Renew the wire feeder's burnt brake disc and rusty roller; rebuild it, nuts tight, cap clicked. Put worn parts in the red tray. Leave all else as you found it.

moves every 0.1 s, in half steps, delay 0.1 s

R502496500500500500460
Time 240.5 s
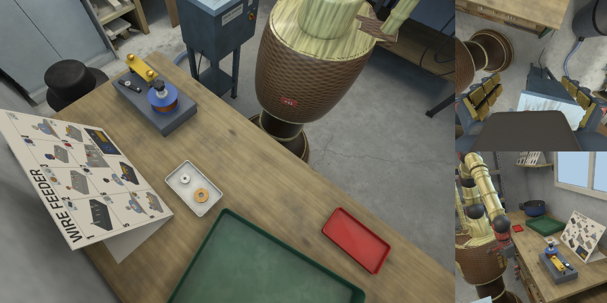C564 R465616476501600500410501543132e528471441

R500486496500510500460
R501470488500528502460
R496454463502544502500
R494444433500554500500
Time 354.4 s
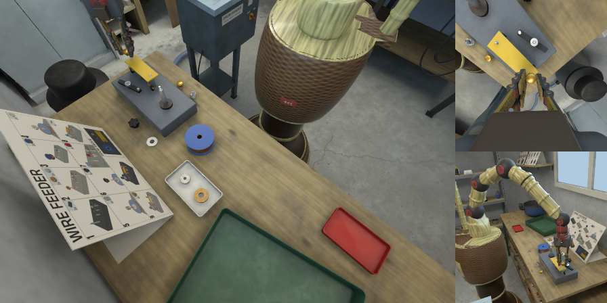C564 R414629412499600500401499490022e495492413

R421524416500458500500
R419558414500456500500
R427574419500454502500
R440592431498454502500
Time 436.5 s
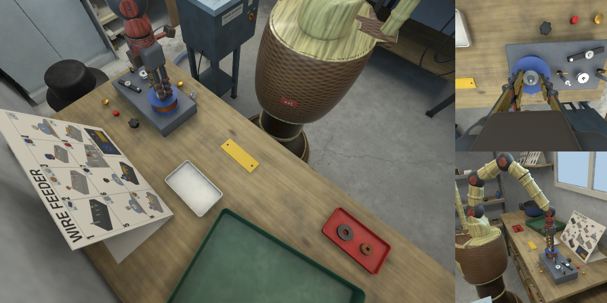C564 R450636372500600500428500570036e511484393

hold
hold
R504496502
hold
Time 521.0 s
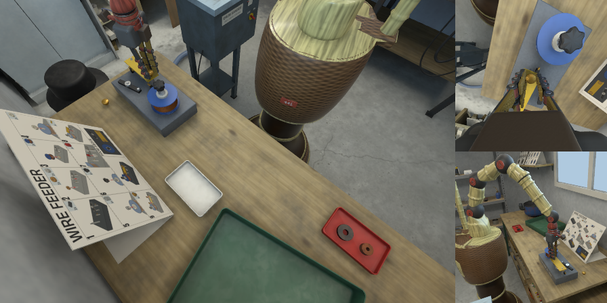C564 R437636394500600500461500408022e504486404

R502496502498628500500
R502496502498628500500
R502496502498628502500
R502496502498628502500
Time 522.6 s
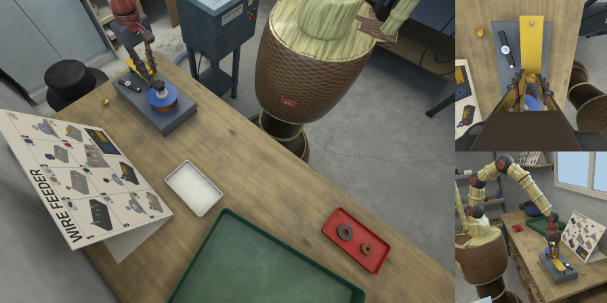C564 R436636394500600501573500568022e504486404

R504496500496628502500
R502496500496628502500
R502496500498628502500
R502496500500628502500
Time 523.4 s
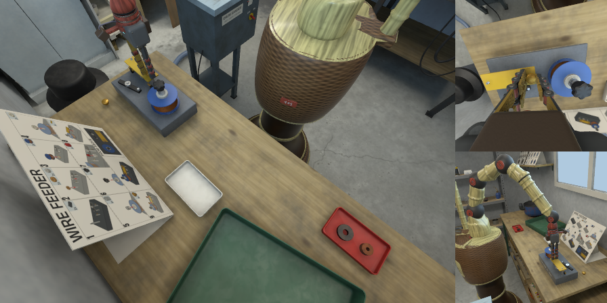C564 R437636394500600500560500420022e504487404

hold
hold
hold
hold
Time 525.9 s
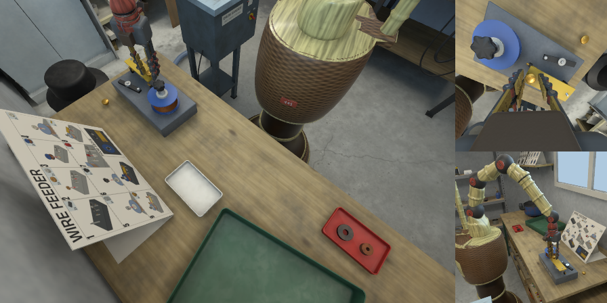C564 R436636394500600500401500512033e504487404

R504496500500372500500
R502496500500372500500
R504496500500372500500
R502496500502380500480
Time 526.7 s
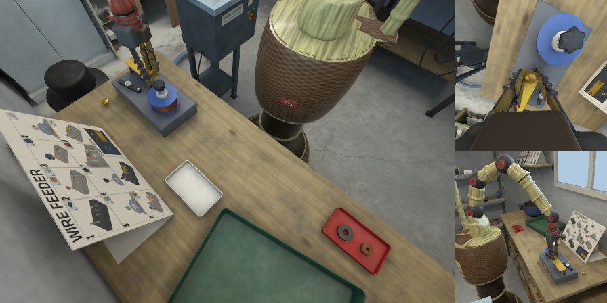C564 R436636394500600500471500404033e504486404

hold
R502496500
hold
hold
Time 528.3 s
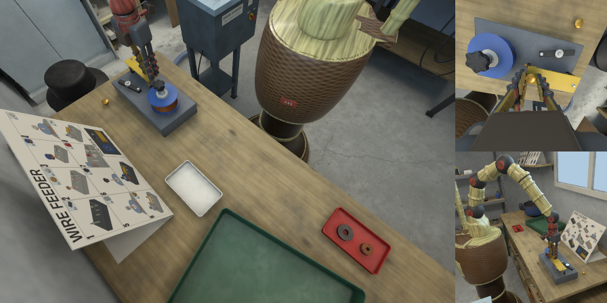C564 R436636394500600500412500548022e504487404

R502496500498622502500
R502496500498622502500
R502496500498620502500
R502496500498620500500
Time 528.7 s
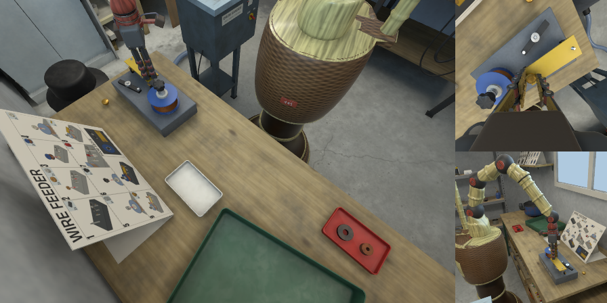C564 R436636394500600500488500599022e504487404

R502496500498622500500
R502496500498622502500
R502496500498618502500
R502496500498604502500
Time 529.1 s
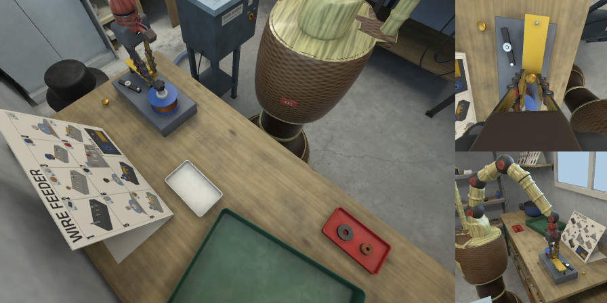C564 R437636394500600500566499575022e504487404

R502496500498588502500
R502496500498572502500
R502496500498562502500
R502496500500552502500
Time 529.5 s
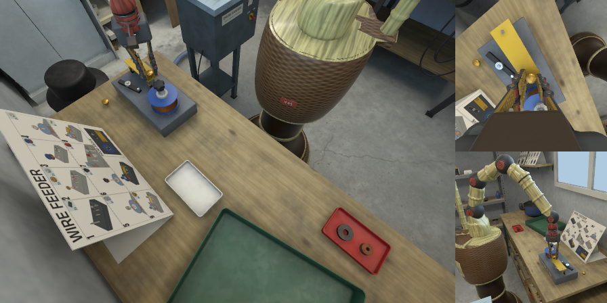C564 R437636394500600500596500526023e504487404

R502496500500542500500
R502496502500526500500
hold
hold
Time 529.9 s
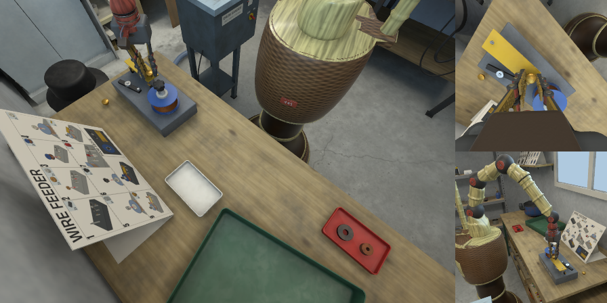C564 R437636394500600500600500503022e504487404

hold
R502496500500502502513
hold
hold
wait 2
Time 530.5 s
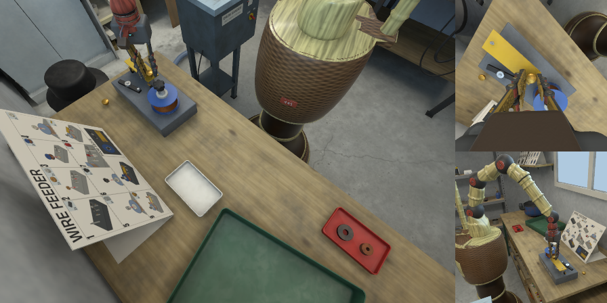C564 R436636394500600500600500502028e504487404

hold
R504496502
hold
hold
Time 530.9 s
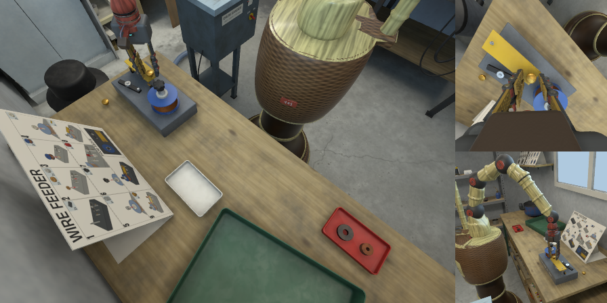C564 R437636394500600500600500502035e504487404

hold
R502476500
R500456500500494500500
R486444496500472500500
R472452495500448500500
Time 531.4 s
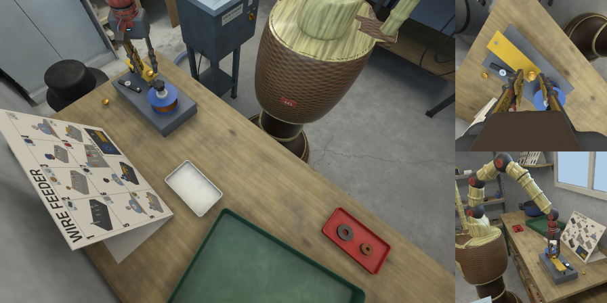C564 R436631394499600500600501505035e506484404

R439470487500426500500
R413490482502410498500
R396512478502398498500
R392524477502390500500
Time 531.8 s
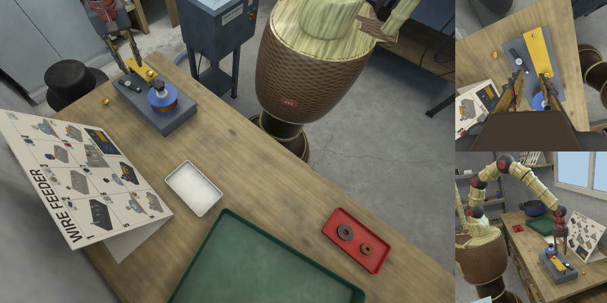C564 R422627391500600500583500556035e502486403

R396536478500386502500
R402544479500382502500
R410558482500384502500
R417568482500386502500
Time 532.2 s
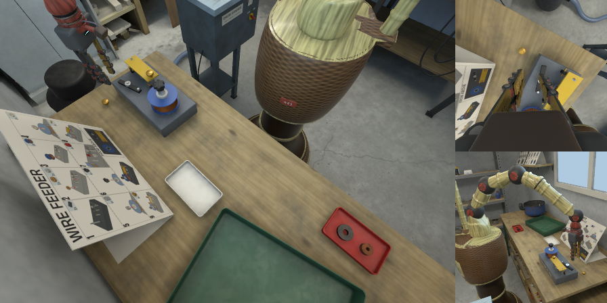C564 R403634387501600500528500596035e487502400

R435576486500392504500
R455576491500400504500
R478562495500416504500
R492542499500432504500
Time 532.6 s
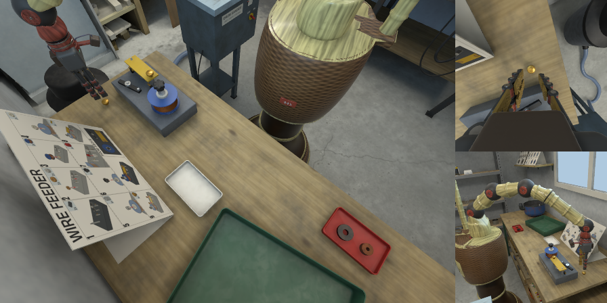C564 R388651384501600500448500585035e476522398

R500518500500458504500
R504504500
R504498500
hold
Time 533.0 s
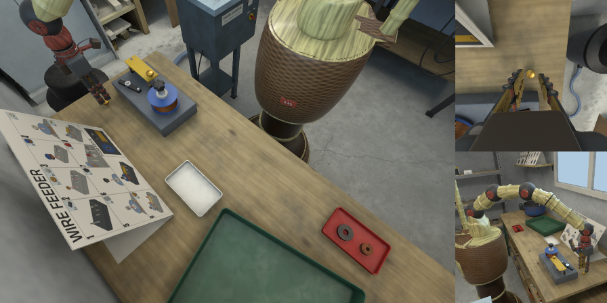C564 R388655384500600500428500569035e475527398

hold
R502512500500500500500
R502526500
R504536500
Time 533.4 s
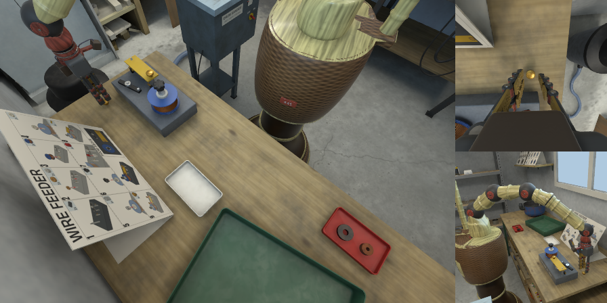C564 R388657384500600500428500570035e474527398

R502530500500500500478
R502516500
R504504500
hold
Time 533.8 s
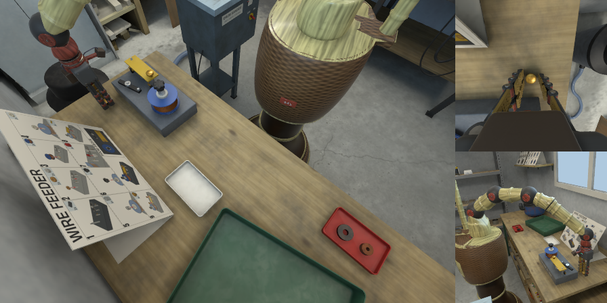C564 R388663383500600500428500569032e473533397

hold
hold
R502496502
hold
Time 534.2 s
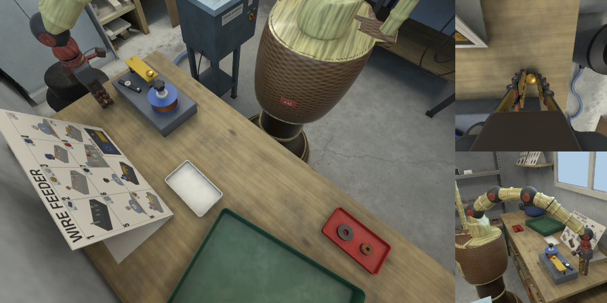C564 R388663383500600500428500569023e473532397

hold
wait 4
R504494500
hold
hold
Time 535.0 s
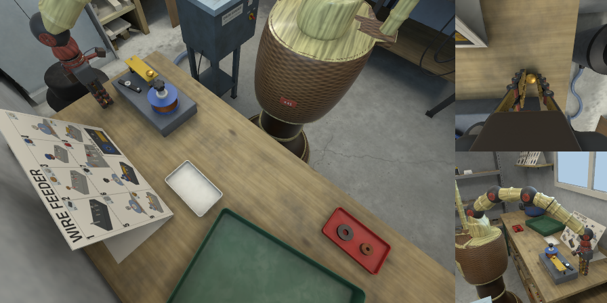C564 R388663384500600500428500569022e473532398

hold
R502476500500494500500
R504452502500486500500
R509416507500474502500
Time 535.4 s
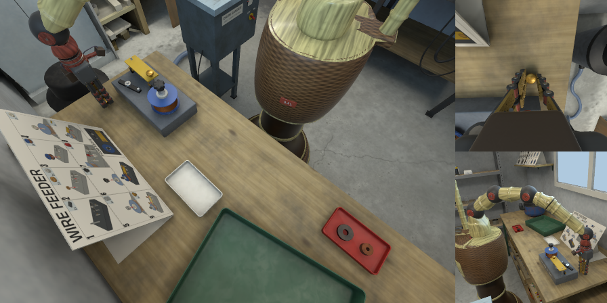C564 R388661384500600500426500568022e473532398

R522392519500462500500
R536378534500452500500
R553380550500448498500
R573402569500444498500
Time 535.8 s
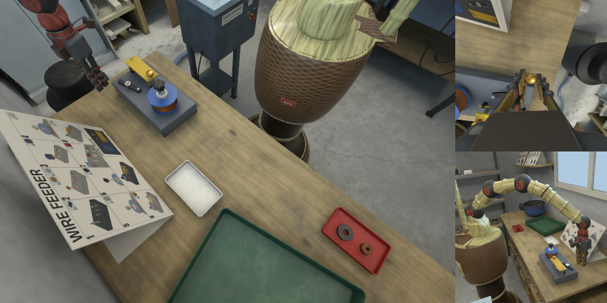C564 R391643387499600500413499549022e479515400

R585424582502442498500
R594456589502444496500
R589480585502448496500
R567508564500456496500
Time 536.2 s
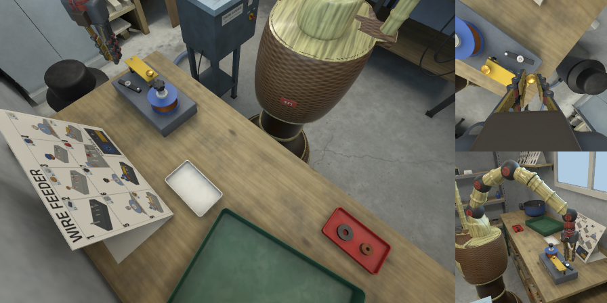C564 R409627404499600500400499508022e492495408

R540524539500464498500
R518522516502478498500
R509508505
hold
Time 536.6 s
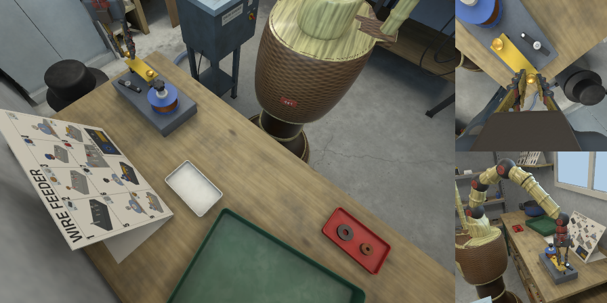C564 R416631411500600500401500486022e495492413

hold
hold
hold
hold
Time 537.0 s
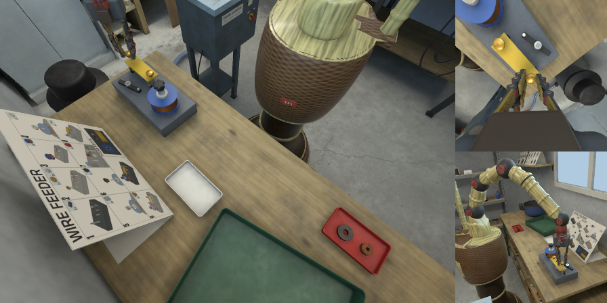C564 R417631411500600500401500487022e495492413

R500498502
hold
hold
hold
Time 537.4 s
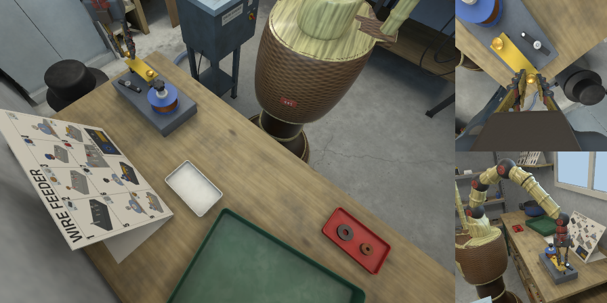C564 R416631411500600500401500487022e495492413

R504498502
R501500506
R501500510
R501502512
R501504510
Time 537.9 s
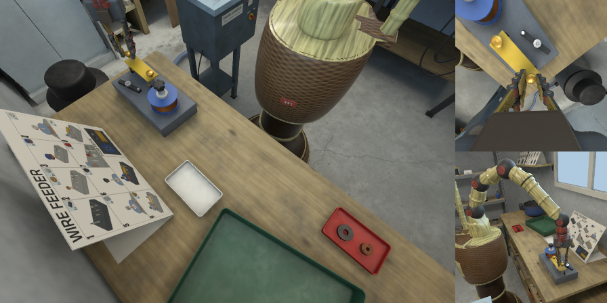C564 R416632412500600500401500487022e495493413

R501508506
R502508502
R504508500
R502506500
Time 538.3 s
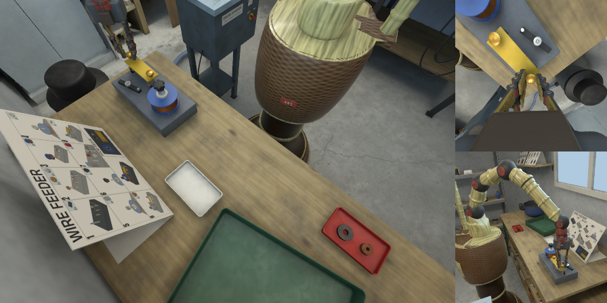C564 R416634413500600500401500487022e494494414

R502506502
R502502502
R502496500
hold
hold
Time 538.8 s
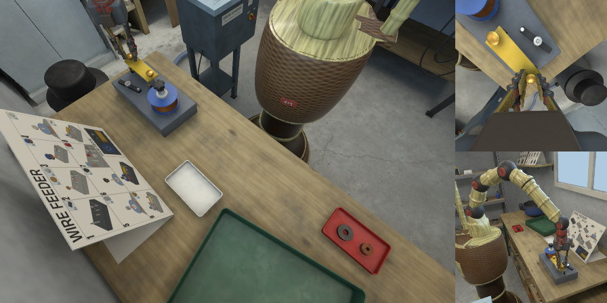C564 R416635413500600500401500487022e493495414

hold
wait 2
R502496500498548502500
R502496502498596502500
R502496502498622502500
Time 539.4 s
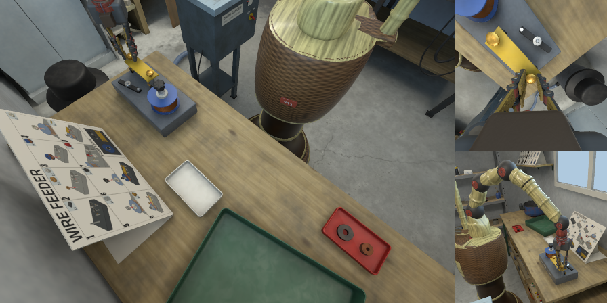C564 R416635413500600500400500497022e493495414

R502496502498624502500
R502496502498624502500
R502496502498624502500
R504496502498624502500
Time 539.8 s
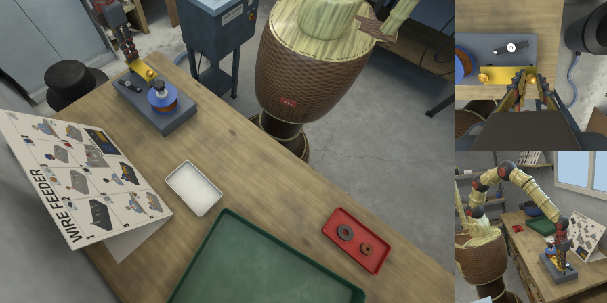C564 R416636413500600500432500573022e493495414

R504496500498626500500
R504496500498626500500
R504496500498626500500
R504496500496624502500
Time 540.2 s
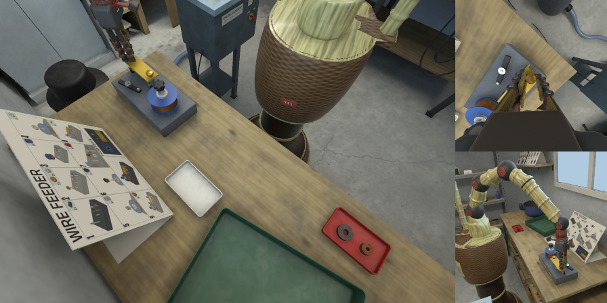C564 R416636413500600500512500599022e493495414

R504496500496624502500
R502496500496624502500
R502496500496626500500
R502496498496626502500
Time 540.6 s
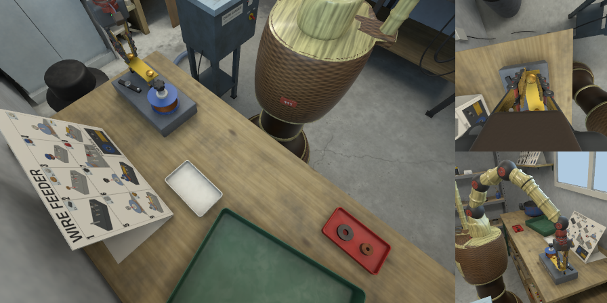C564 R416636414500600500584500555022e494495414

R502496498498626502500
R502496498498624502500
R502496498498624502500
R500496498498624502500
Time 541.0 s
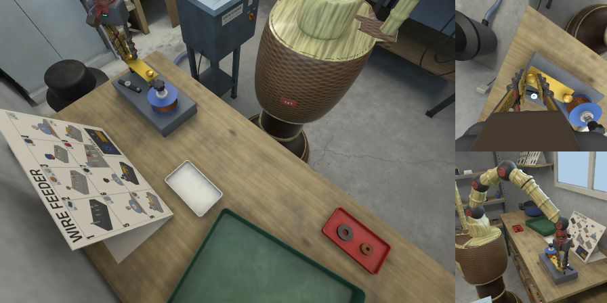C564 R416636414500600500596500471022e493495414

R500496500498618500511
R500496500498582500500
R500496500498540502500
R500496500500512502500
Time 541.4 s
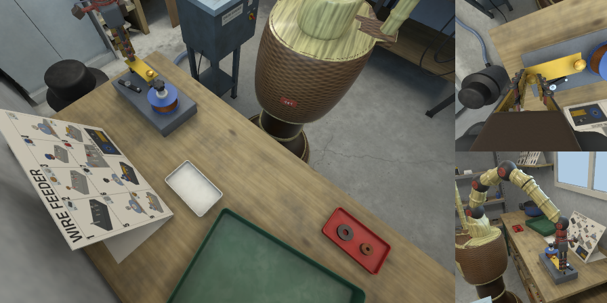C564 R416636413500600500549500413023e493495414

hold
R504496500500500500500
hold
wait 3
R504496500500450500500
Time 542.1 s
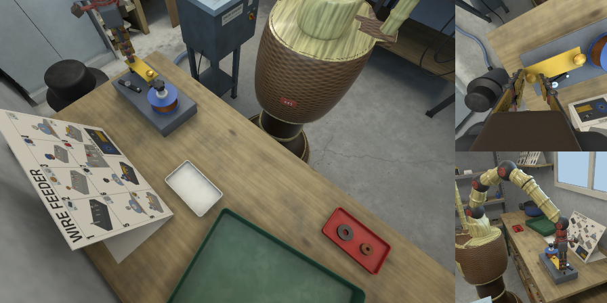C564 R416636413500600500544500410034e493495414

R504496500500402500500
R502496502500374500500
R502496502502372500500
R502496502502372500500
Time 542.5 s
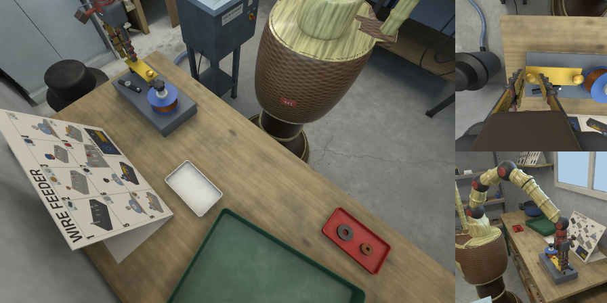C564 R416636413500600500584500446034e493495414

R504496500500372500500
R504496500500372500500
R504496502500372500500
R502496502502372500500
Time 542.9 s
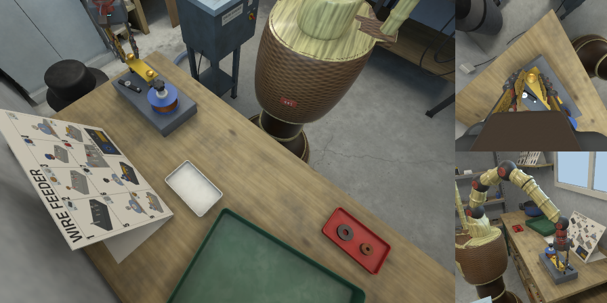C564 R416636413500600500595500532034e493495414

R502496502502372500500
R502498500502372500500
R502498500500372500500
R502496500500372500500
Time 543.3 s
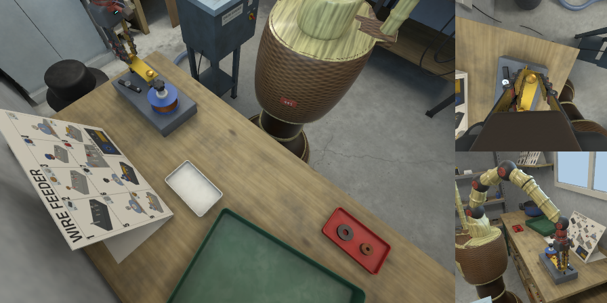C564 R416636413500600500535500594034e493495414

R502496502500372500500
R504496500502372500500
R502496500502372502500
R502496500502372502500
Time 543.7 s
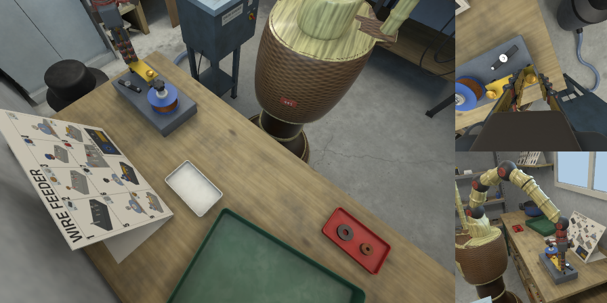C564 R416636414500600500449500586034e493495414

R502496502500372500500
R502496500502372500500
R502496500502372500500
R504496498502372500500
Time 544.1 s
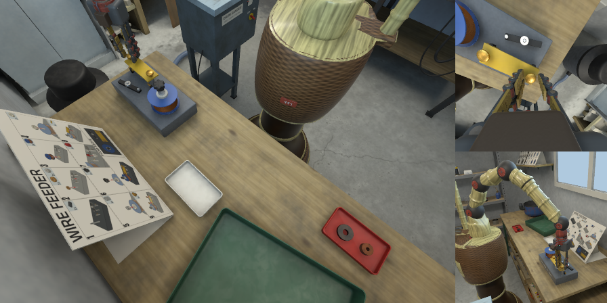C564 R415636414500600500401500514034e493495414

R504496500500372500500
R502496500500372500500
R502496502500378500480
R502496500502416500500
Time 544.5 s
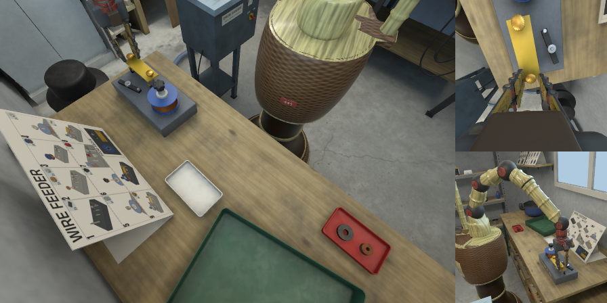C564 R416636413500600500427500432034e493495414

R504496500500460500500
R504496500500488502500
hold
hold
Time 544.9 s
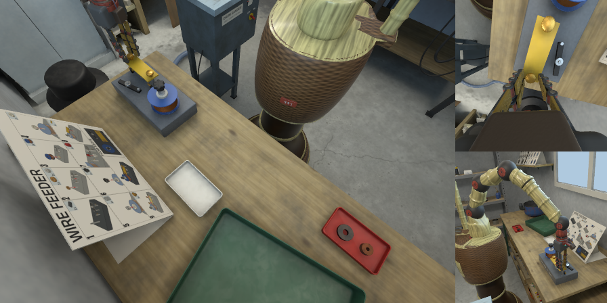C564 R416636413500600500459500409031e493495414

hold
hold
hold
hold
